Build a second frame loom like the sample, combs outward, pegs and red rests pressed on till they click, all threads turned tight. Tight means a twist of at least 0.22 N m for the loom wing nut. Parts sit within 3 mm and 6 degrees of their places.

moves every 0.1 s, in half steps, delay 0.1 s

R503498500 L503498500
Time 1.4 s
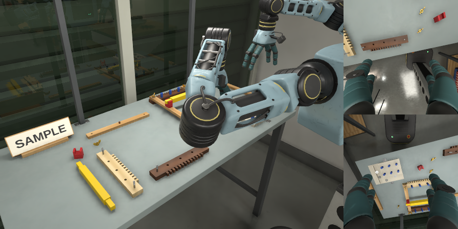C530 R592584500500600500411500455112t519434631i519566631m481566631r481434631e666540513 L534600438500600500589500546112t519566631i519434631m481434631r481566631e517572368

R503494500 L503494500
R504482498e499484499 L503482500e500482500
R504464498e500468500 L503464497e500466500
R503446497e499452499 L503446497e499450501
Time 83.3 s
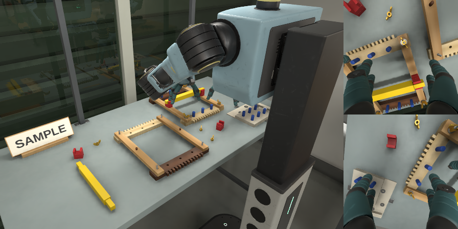C530 R564633518500600500412500547112t519434631i519566631m481565631r481435631e634557542 L519633519500600500404500471112t519566631i519434631m481434631r481566631e489584450

B493465458
B490455447
B488448440
B487445435
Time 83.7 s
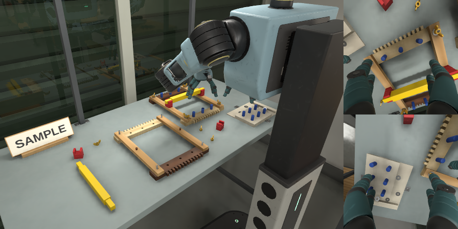C530 R588633525500600500418500557112t519434631i519566631m481565631r481435631e656557541 L544633532500600500402500482112t519566631i519434631m481434631r481566631e503584464

B487445435
B488449439
B489455447
B492464457
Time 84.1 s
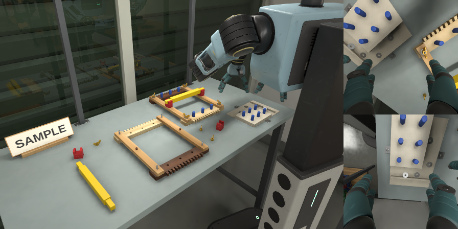C530 R628633531499600500429500571112t519434631i519566631m481565631r481435631e696557534 L585633546499600500400499501112t519566631i519434631m481434631r481566631e531584486

B495474470
B497487484
hold
hold
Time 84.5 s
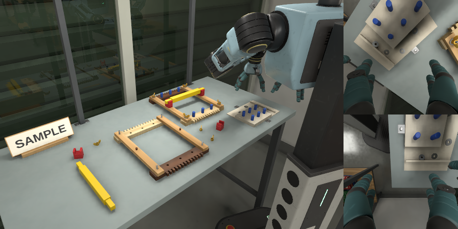C530 R644633531499600500435500576112t519434631i519566631m481565631r481435631e716557528 L602633549499600500400499508112t519566631i519434631m481434631r481566631e547584495

hold
hold
hold
hold
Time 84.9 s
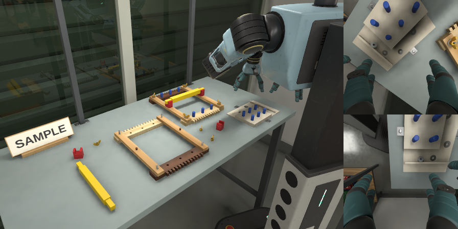C530 R643633531500600500435500576112t519434631i519566631m481565631r481435631e716557528 L601633549499600500400499508112t519566631i519434631m481434631r481566631e547584495

hold
hold
hold
hold
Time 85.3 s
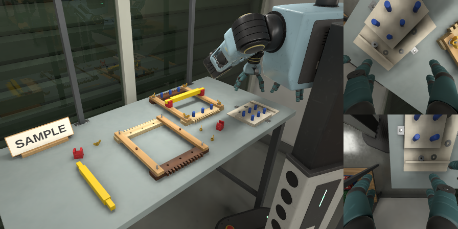C530 R643633531500600500435500576112t519434631i519566631m481565631r481435631e716557528 L601633549499600500400499508112t519566631i519434631m481434631r481566631e547584495

hold
L500502497500496500500t500492500i500508500m500508500r500492500
L497508497501490499500t500488500i500512500m500512500r500488500
L494518497501482499500t500489500
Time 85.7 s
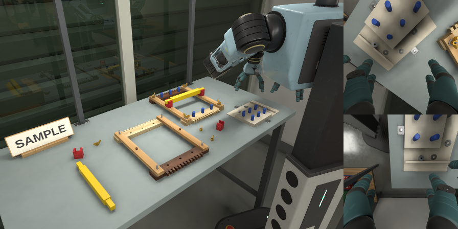C530 R643633531500600500435500576112t519434631i519566631m481565631r481435631e716557528 L601633549499600500400499507108t519561632i519438632m481438632r481562632e548584495

L491528498501474499500t500489499i500510499m500510499r500490499
L493534496501468499500t500489499i500510499m500510499r500490499
R497498500t500506500i500494500m500495500r500505500 L493536496500468500500t500489495i500511498m500511498r500489498
R495498512t500512500i500488500m500489500r500511500 L494536497501476499500t500487486i500512490m500512490r500488490
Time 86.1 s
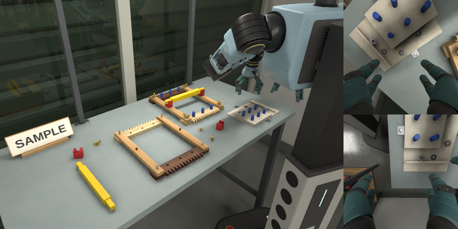C530 R643633531500600500435500576112t519434631i519565631m481565631r481435631e716557528 L600638549500600500400500492079t519546631i519451631m481451631r481549631e548586493

R490498526t500512500m500489500r500511500 L497536497501484499500t500484483i500515485m500515485r500485485
R486498536t500511500i500489500m500490500r500510500 L497540497t500487485i500515483m500515483r500485483
R483498536t500511499i500489499m500490499r500510499 L499540499t500490490i500512487m500512487r500488487
R488498525t500512494i500489497m500490499r500510499 L498540496500500500500t500491495i500509491m500509491r500491491
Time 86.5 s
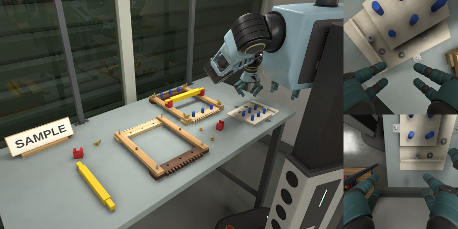C530 R641633535500600500435500576087t519449631i519552631m481553632r481447632e715557529 L600645549500600501402501482044t519528613i519469616m481469616r481531616e548588492

R493498513t500512488i500489491m500489494r500511494 L500534497t500491498i500509495m500509495r500491495
Rt500516483i500485484m500487487r500512487 L500524497t500497499i500509497m500509497r500491497
Rt500513486i500485484m500484483r500516483 L500514497t500498499i500502499m500502499r500498499
Rt500510490i500488487m500487485r500514485 Lt500491496i500509494m500509494r500491494
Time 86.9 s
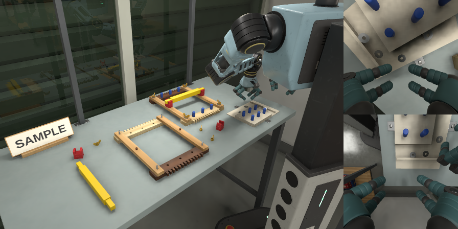C530 R640633538500600500435500576052t518468617i519536621m481538624r481462624e713557530 L600650549500600500402500482026t519520609i519479610m481479610r481521610e550589491

Rt500509494i500491491m500490489r500510489 Lt500497499i500504498m500504498r500496498
Rt500509497i500492495m500492493r500508493 L499500499t500495497i500510495m500510495r500490495
Rt500503499i500491497m500492496r500508496 Lt500503502i500499502m500499502r500501502
Rt500501500i500500499m500500499r500500499
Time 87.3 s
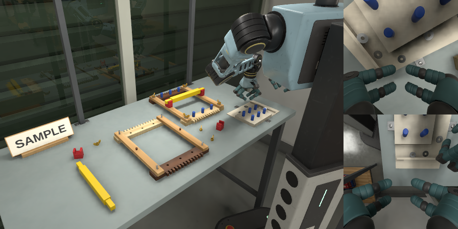C530 R640633538500600500435500576029t519479609i519524610m481525610r481475610e713557530 L600651549500600500402500482013t519515607i519486606m481486606r481514606e550589491

Rt500507497i500494496m500494496r500506496 Lm500496503r500504503
Rt500503500i500497500m500495500r500505500
Rt500503498i500492497m500492497r500508497
Rt500499501i500499501m500498501r500502501 L496498496
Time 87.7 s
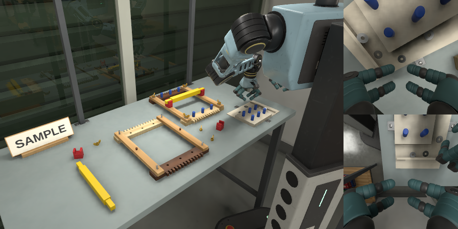C530 R640633538500600500435500576019t519483608i519518608m481518608r481482608e713557530 L600651549500600501402500482020t519518609i519482609m481482609r481518609e550589491

Rt500499501i500500501
hold
hold
hold
L497506497
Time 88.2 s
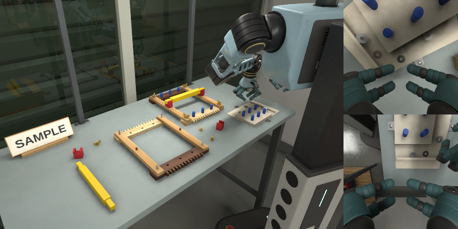C530 R640633538500600500435500576019t519482609i519518609m481518609r481482609e713557530 L600651549500600501402501483020t519518609i519482609m481482609r481518609e549590490

L497514497
L497524497
L497530497499500501500
L499532499
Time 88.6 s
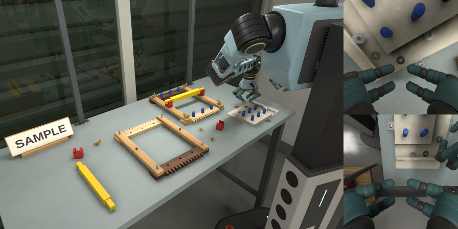C530 R640633538500600500435500576020t519482609i519518609m481518609r481482609e713557530 L599654549500600500402500482020t519518609i519482609m481482609r481518609e550590490

L500532497
L500528497
L498524496
L499514499
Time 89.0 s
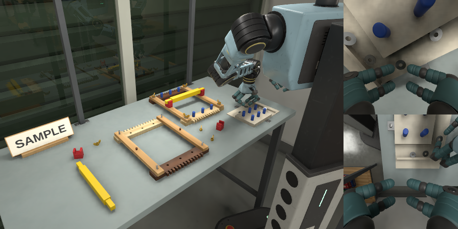C530 R640633538500600500435500576020t519482609i519518609m481518609r481482609e713557530 L599659549500600500402500482020t519518609i519482609m481482609r481518609e552590490

hold
hold
Lt500495500i500505500m500504500r500495500
hold
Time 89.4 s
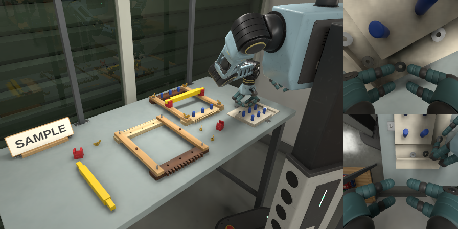C530 R640633538500600500435500576020t519482609i519518609m481518609r481482609e713557530 L599660549500600500402500482019t519518609i519482609m481482609r481518609e553591490

Lm500504500
Lt500496501i500504501m500504501r500495501
L498500496t500496501i500504501m500504501
Lt500495500i500504500m500505500r500495500
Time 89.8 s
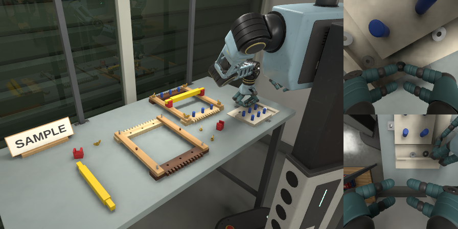C530 R640633538500600500435500576020t519482609i519518609m481518609r481482609e713557530 L599660549500600500402500483009t519512609i519487609m481487609r481512609e553591490

Lt500501500i500500499m500505500r500495500
Lt500501499i500500499m500505500r500495500
Lm500505500r500496500
Lt500498499i500502499m500501498r500499498
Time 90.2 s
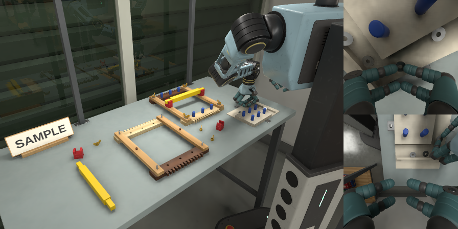C530 R640633538500600500435500576020t519482609i519518609m481518609r481482609e713557530 L599660549500600500402500482009t519512609i519487609m481493609r481507610e553591490

Lt500496499i500505498m500502497r500497497
hold
hold
Lr500498498
Lt500497498
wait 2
L499484499
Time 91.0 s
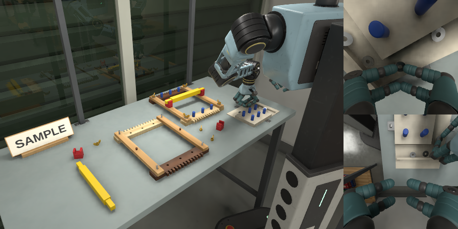C530 R640633538500600500435500576020t519482609i519518609m481518609r481482609e713557530 L599660549500600500402500482008t519511609i519487609m481493608r481506608e553591490

L499464499
L499430499
R497498497 L497406497
R486502501 L488398492
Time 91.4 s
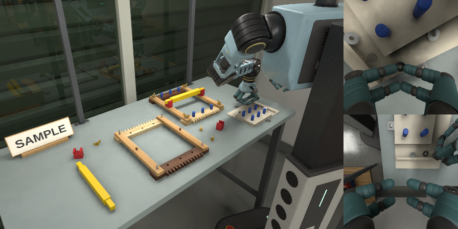C530 R640633538500600500435500576020t519482609i519518609m481518609r481482609e713557530 L599655549500600500402500482008t519511609i519487609m481493608r481506608e551590490

R471508508 L475404483
R440520521 L442430466
R415530533 L409456449
R401538537 L377474430
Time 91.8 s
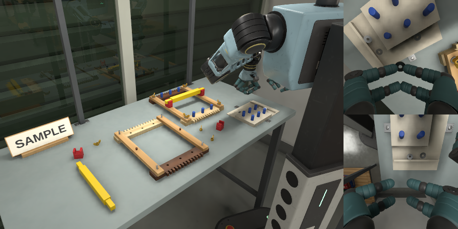C530 R636634540500600500435500576020t519482609i519518609m481518609r481482609e709558533 L596639547500600501402500483008t519511609i519487609m481493608r481506608e543588490

R405546532 L358482418
R430556523503500500500 L347484412
R458566513 L349484410
R482560505 L355484413
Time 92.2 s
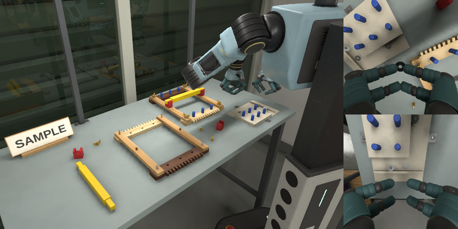C530 R621642546501600499435501576020t519482609i519518609m481518609r481482609e693564539 L574636534500600501402501482008t519511609i519487609m481493608r481506608e523589477

R494548500 L365486420
R500526500 L392488437
R501512499 L424492455
L459496476
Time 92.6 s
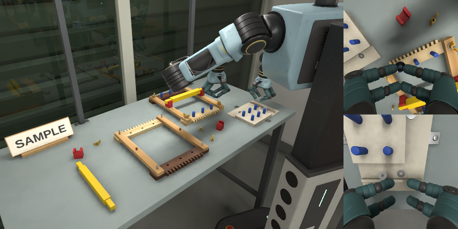C530 R618650547501600500435500576020t519482609i519518609m481518609r481482609e689568539 L551633521500600501402500482008t519511609i519487609m481493608r481506608e506582459

hold
hold
hold
L501498499
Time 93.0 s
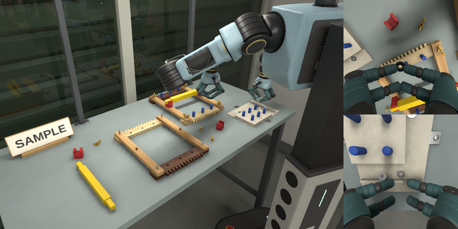C530 R618651547500600500435500576020t519482609i519518609m481518609r481482609e689569539 L546633518500600500402500482008t519511609i519487609m481493608r481506608e503580455

hold
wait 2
R503498500
L503500500
hold
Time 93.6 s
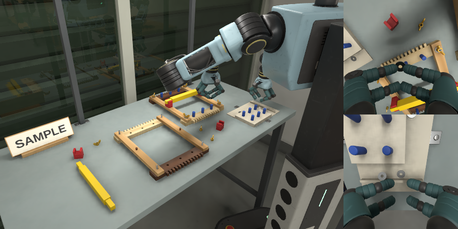C530 R618651547500600500435500576020t519482609i519518609m481518609r481482609e689569539 L546633518500600500402500482008t519511609i519487609m481493608r481506608e503580455

R501500499
hold
hold
R501506499500502500500 Lt500497499i500505496
R503514500
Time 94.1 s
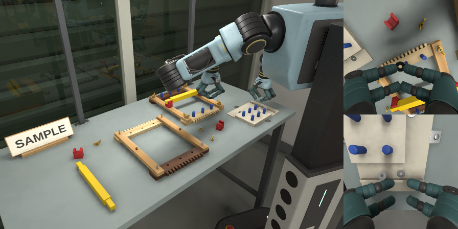C530 R618651547500600500435500576020t519482609i519518609m481518609r481482609e689569539 L546633518500600500402500482008t519511609i519487609m481493608r481506608e503580455

R503524500499502501500
R503530500
R501534499
R501534499
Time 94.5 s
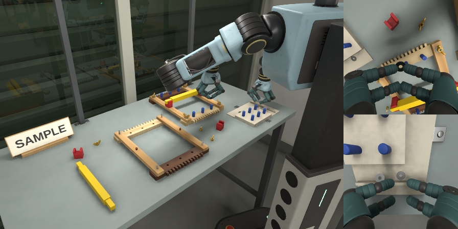C530 R619655547500600500436500577020t519482609i519518609m481518609r481482609e689570538 L546633518500600500402500482008t519512610i519487609m481493608r481506608e503580455

R501530499
R501524499
hold
R501506499
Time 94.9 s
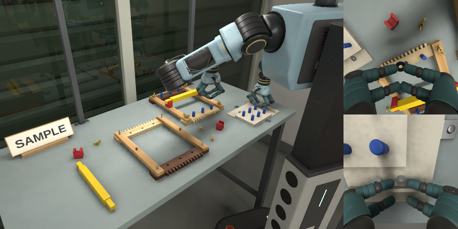C530 R619660547500600500436500577019t519482609i519518609m481518609r481482609e687573537 L546633518500600500402500482008t519512610i519487609m481493608r481506608e503580455

hold
Rt500505500i500495500m500495500r500505500
hold
Rt500505500i500495500 L501498499
Rt500505500i500495500m500495500r500505500
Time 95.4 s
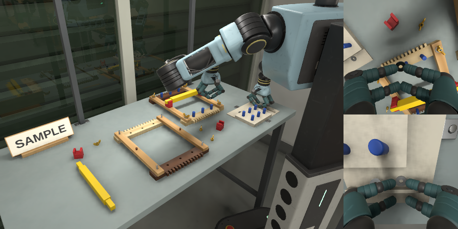C530 R619660547500600500436500577013t519486609i519515609m481515609r481485609e687573537 L546633518500600500402500482008t519512610i519487609m481493608r481506608e503580455

Rt500505500i500495500m500495500
Rt500499500i500500501r500505500
Rt500499499i500500499m500495500r500505500
Ri500500499m500495500r500505500
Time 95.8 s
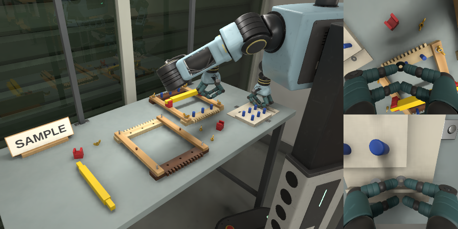C530 R619660547499600500436500577009t519488610i519513610m481510609r481490609e687573537 L546633518500600500402500482008t519512610i519487609m481493608r481506608e503580455

Rr500505500
Rt500501500i500498499m500500499r500501499
Rt500503499i500495498m500498498r500502498 Lt500496497i500504498
hold
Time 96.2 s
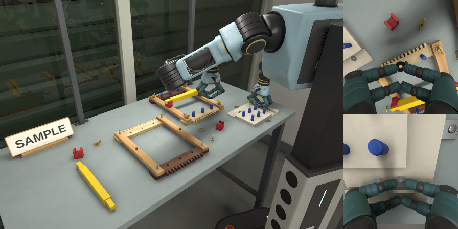C530 R619661547500600500436500577010t519487608i519513608m481507609r481494609e687573537 L546633518500600500402500482008t519512610i519487609m481493608r481506608e503580455

Rr500502498
hold
hold
R501488499
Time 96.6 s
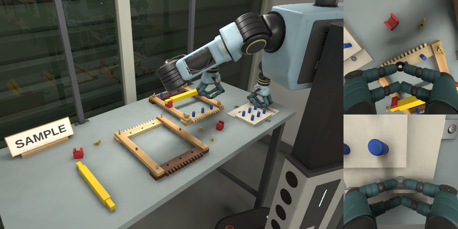C530 R619660547500600500436500577009t519487609i519513609m481507608r481494608e687573537 L546633518500600500402500482008t519511609i519487610m481493608r481506608e503580455

R501472499
R501444499
R500422497
R497410494
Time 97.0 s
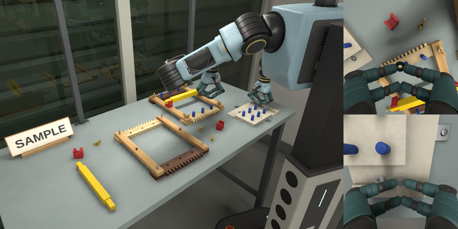C530 R619655547500600500436500577009t519487609i519513609m481507608r481494608e688571538 L546633518500600500402500482008t519511609i519487610m481493608r481506608e503580455

R491410486
R473422470
R454438452
R436450436
